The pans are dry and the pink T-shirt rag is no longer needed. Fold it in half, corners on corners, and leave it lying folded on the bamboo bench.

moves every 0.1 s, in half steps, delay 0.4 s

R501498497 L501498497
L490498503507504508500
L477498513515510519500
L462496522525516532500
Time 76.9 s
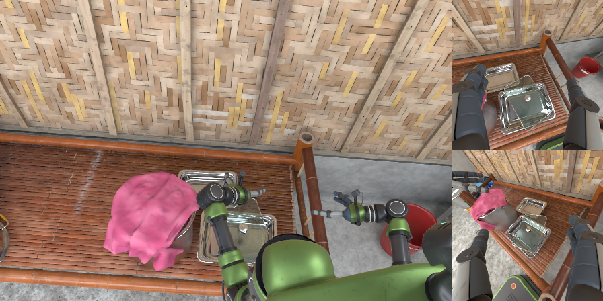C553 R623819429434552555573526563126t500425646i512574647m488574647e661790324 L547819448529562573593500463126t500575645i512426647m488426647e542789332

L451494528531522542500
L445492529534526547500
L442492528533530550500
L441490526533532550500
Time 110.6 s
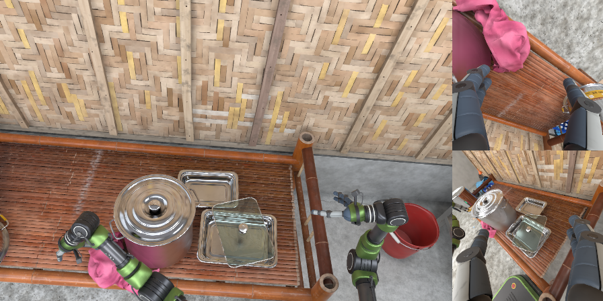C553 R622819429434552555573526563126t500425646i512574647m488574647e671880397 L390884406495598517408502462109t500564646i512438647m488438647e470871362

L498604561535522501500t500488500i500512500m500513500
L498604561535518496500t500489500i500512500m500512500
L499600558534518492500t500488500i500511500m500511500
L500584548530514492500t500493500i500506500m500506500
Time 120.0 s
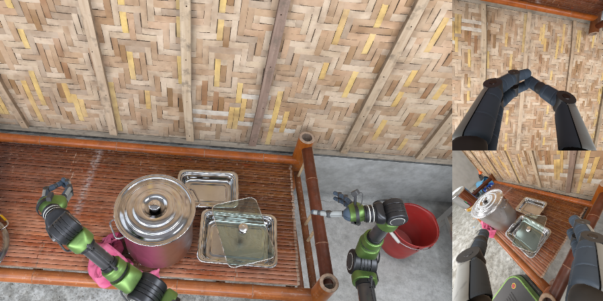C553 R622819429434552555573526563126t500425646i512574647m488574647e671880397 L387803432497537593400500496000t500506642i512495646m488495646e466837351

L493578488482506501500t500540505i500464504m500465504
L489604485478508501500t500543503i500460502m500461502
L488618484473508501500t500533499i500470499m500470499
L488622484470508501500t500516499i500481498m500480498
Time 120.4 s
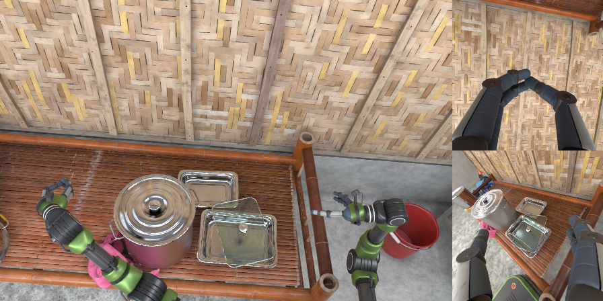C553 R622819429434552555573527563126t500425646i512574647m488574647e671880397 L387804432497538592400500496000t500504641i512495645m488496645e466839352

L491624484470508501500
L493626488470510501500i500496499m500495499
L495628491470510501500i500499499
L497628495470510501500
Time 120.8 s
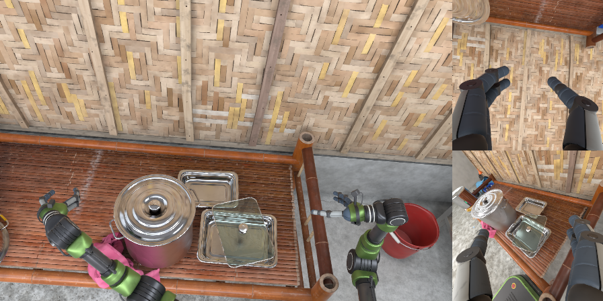C553 R622819429434552555573526563126t500425646i512574647m488574647e671880397 L385822429500551586400499501077t500549645i512455648m488456648e464848352

L499626498471508502500t500499500
L502626499471508502500i500501500m500501500
L502628499471510505500
L502628499471510505500
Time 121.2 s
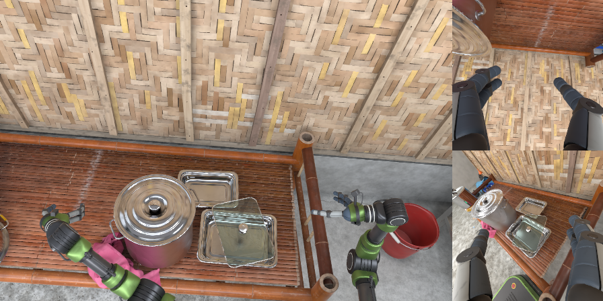C553 R622819429434552555573526563126t500425646i512574647m488574647e671880397 L384848427505567574400500507087t500553646i512449647m488449647e464857352

L503628501471510505500
L503628501471510505500
L504626500472510504500
L506622499472510504500
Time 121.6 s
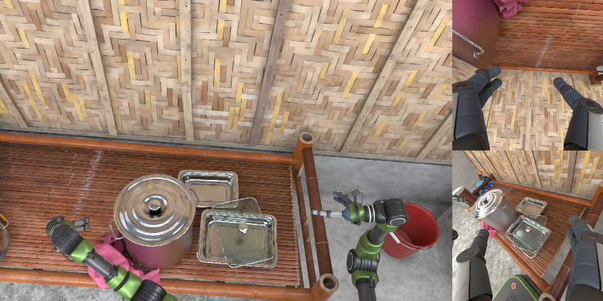C553 R622819429434552555573527563126t500425646i512574647m488574647e671880397 L383871427507579561401499513085t500552646i512449647m488449647e465866355

L509610500475508505500
L507592501480506505500
L506564499486504503500
L503532498
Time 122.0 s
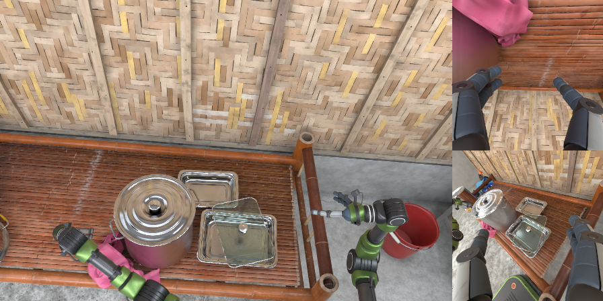C553 R622819429434552555573526563126t500425646i512574647m488574647e671880397 L384894427509588546402500519085t500552646i512450647m488450647e467872357

hold
hold
hold
L509508504500494496500t500496500i500503500m500503500
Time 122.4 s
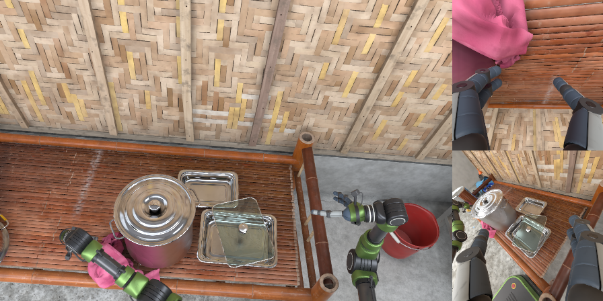C553 R622819429434552555573526563126t500425646i512574647m488574647e671880397 L385907427508592537402500522085t500552646i512450647m488450647e469876359

L517522509502488492500t500488500i500511500m500511500
L521536513503484489500t500488500i500511500
L523544512503484489500t500488500i500511500m500511500
L522550510503486489500t500488500i500512500m500512500
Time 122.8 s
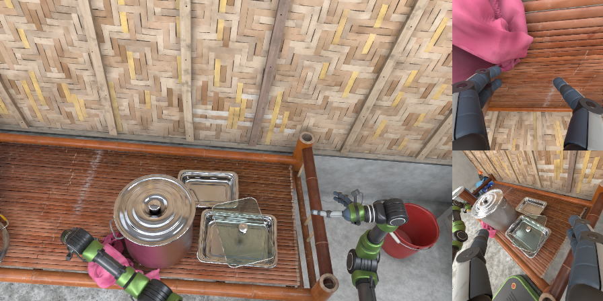C553 R622819429434552555573526563126t500425646i512574647m488574647e671880397 L385908427508593537402500521084t500551646i512450647m488450647e469876359

L522552510504488491500t500489500i500512500m500512500
L519554510503490494500t500492499i500506499m500506499
L518556508503492494500t500497500i500503500m500503500
L516554507t500493498i500506498m500507498
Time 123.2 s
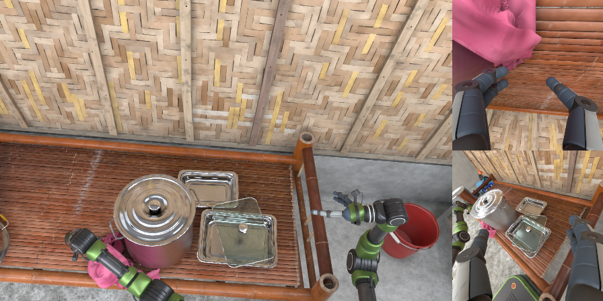C553 R622819429434552555573527563126t500425646i512574647m488574647e671880397 L389915430511591539401507512055t500536646i512464647m488464647e471881360

L514550504502500496500t500485496i500513497m500513497
L511548503503502498500t500501500i500501500m500501500
L510548501i500496501m500496501
L507544501503500498500
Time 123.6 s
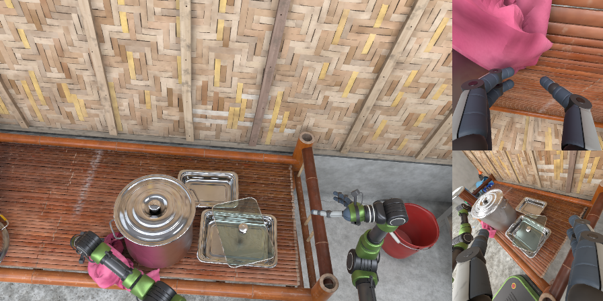C553 R622819429434552555573526563126t500425646i512574647m488574647e671880397 L391925432513590541401510507039t500528645i512472646m488472647e473887360

L507538501502500499500t500504501
L504530500
L502526499i500499501
L502524499i500499501
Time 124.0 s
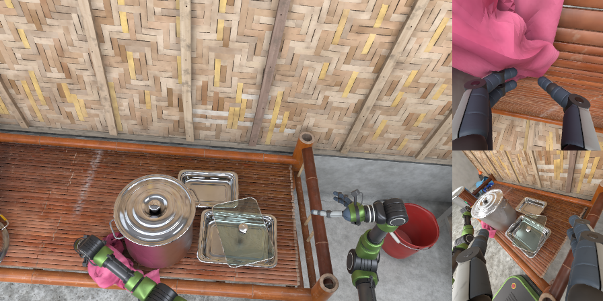C553 R622819429434552555573526563126t500425646i512574647m488574647e671880397 L393934432514589543401512508037t500528645i512473646m488473646e474891360

L501522497
L501514497
hold
hold
